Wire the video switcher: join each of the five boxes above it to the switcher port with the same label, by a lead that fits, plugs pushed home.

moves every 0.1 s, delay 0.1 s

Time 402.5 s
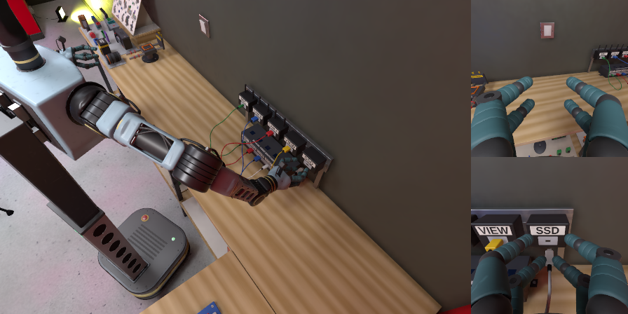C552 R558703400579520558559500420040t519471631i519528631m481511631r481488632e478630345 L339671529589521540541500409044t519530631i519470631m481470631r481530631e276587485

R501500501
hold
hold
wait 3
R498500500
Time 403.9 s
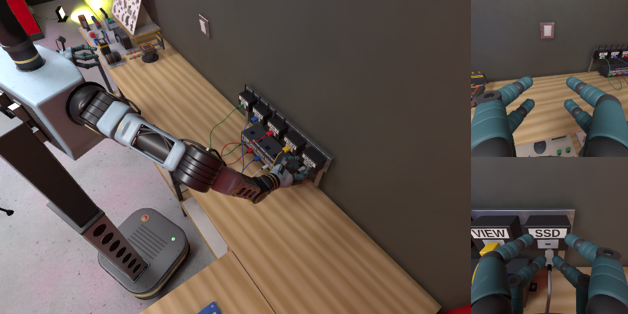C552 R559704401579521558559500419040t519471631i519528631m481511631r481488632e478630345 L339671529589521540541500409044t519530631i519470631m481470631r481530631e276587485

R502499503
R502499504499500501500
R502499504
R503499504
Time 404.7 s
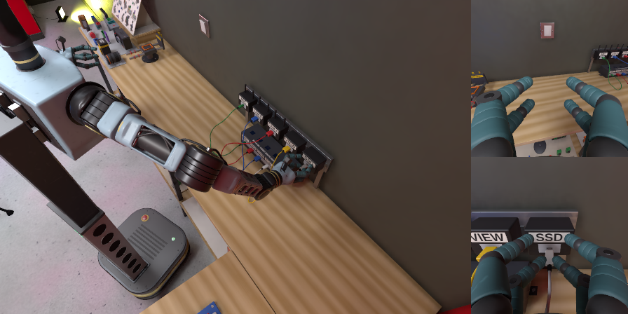C552 R561704403579522558559500419040t519471631i519528631m481511631r481489632e478631346 L339671529589521540541500409044t519530631i519470631m481470631r481530631e276587485

R505500503
R506500504
R507500505
R508501505
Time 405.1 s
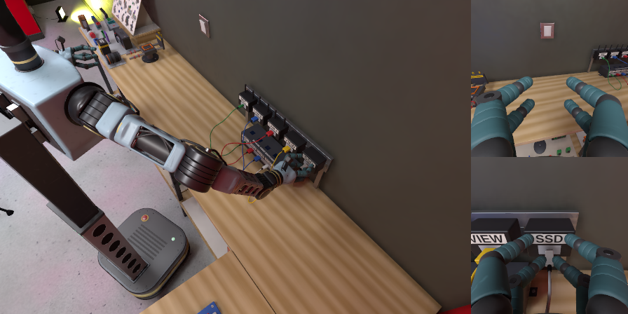C552 R562704404579522558559500419040t519471631i519528631m481511631r481489632e478632347 L339671529589521540541500409044t519530631i519470631m481470631r481530631e276587485

R509501506
R510501507
R509501507
R511501507
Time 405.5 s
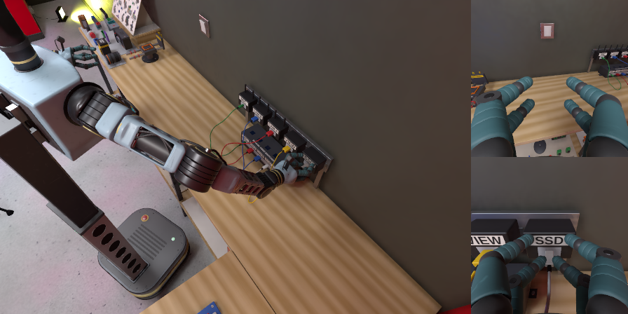C552 R563704404579523557559500419040t519471631i519528631m481511631r481489632e478633348 L338671528590520540541500409044t519530631i519470631m481470631r481530631e276587485

R511501508
hold
R511501507
hold
hold
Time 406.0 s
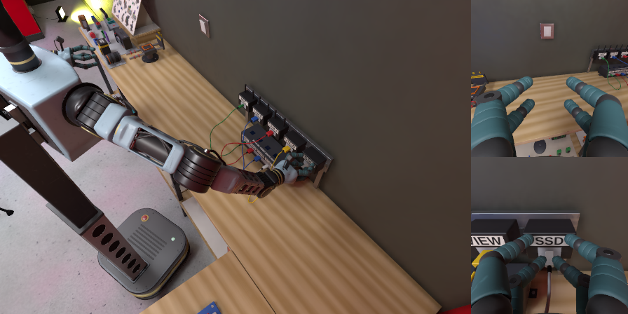C552 R563704405578524557559500419040t519471631i519528631m481511631r481489632e478633348 L338670528590520540541500409044t519530631i519470631m481470631r481530631e276588485

R508501505m500457466r500544466
R504500502m500482492r500518492
R501500500t500499500i500501500m500501500r500499500
R497499498t500496500i500504500m500503500r500497500
R490493494t500494500i500506500m500505500r500495500
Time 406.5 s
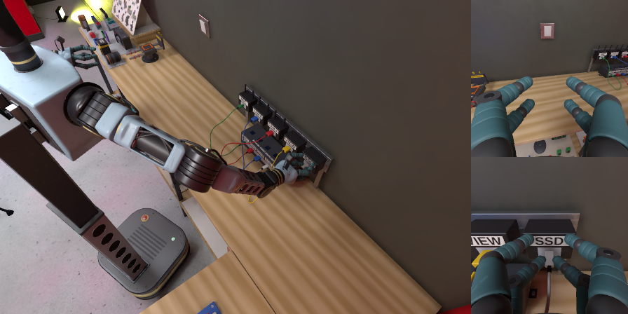C552 R563704405579523557559500419041t519471631i519529631m481513632r481487632e478632347 L339671529589521540541500409044t519530631i519470631m481470631r481530631e276587485

R482486487t500484500i500516500m500529498r500471498
R472477480t500485500i500516500m500536497r500469498
R465471475t500492500i500509500m500525499r500477499
R458475470t500499500i500502500m500509499r500490499
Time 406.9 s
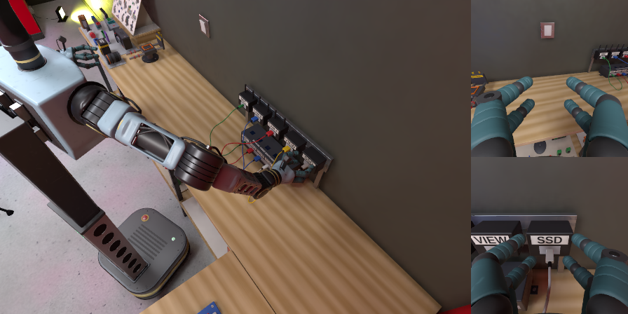C552 R557699400579522557559500419071t519456631i519543631m481540631r481462631e477622342 L339671529589521540541500409044t519530631i519470631m481470631r481530631e276587485

R454483467t500502500e488464484
R451491464e488470487
R450495463501500499500
R449497463
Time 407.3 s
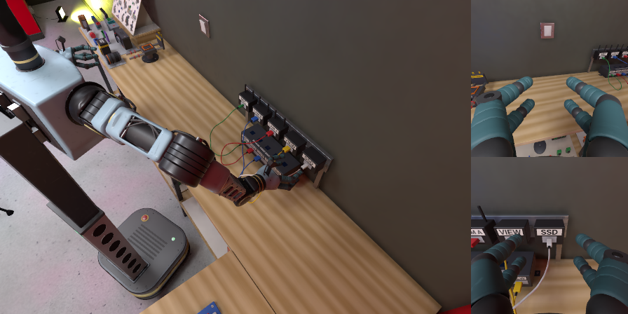C552 R542693389579522557559500419070t519457631i519543631m481544631r481457631e473610337 L339671529589521540541500409044t519530631i519470631m481470631r481530631e276588485

R451496464
R455495468
R460495471
R467496477
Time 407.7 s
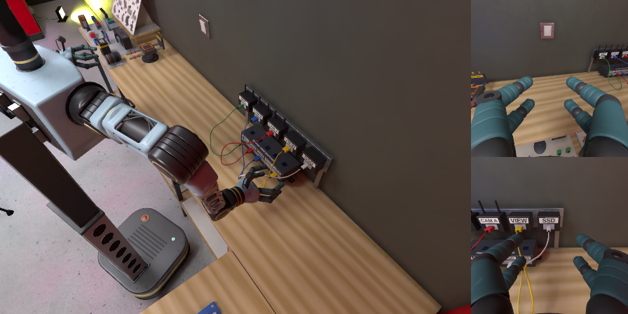C552 R526692377579522557559500419070t519457631i519543631m481544631r481456631e471604336 L339671529589521540541500409044t519530631i519470631m481470631r481530631e276587485

R474497481
R484498488
hold
hold
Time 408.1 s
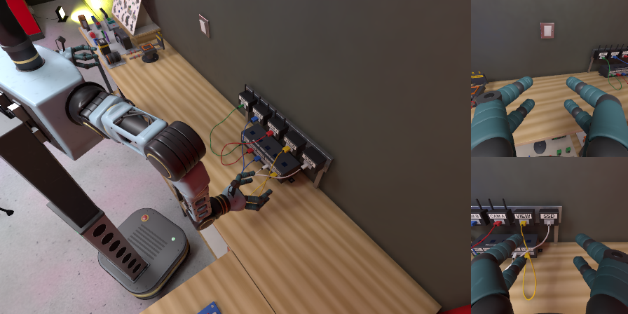C552 R517691371579521557559500419070t519457631i519543631m481544631r481456631e470603336 L339671529589521540541500409044t519530631i519470631m481470631r481530631e276587485

R499500499
hold
hold
hold
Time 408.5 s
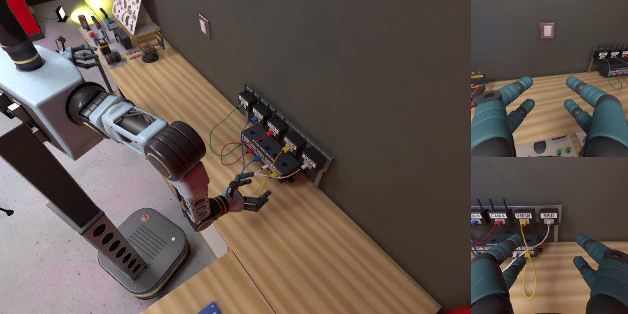C552 R517691371579521558559500419070t519457631i519543631m481544631r481456631e470603336 L339671529589521540541500409044t519530631i519470631m481470631r481530631e276587485

hold
hold
hold
hold
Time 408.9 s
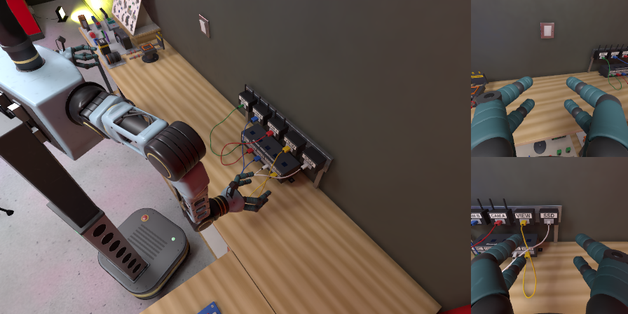C552 R517691371579521558559500419070t519457631i519543631m481544631r481456631e470603336 L339671529589521540541500409044t519530631i519470631m481470631r481530631e276587485

done
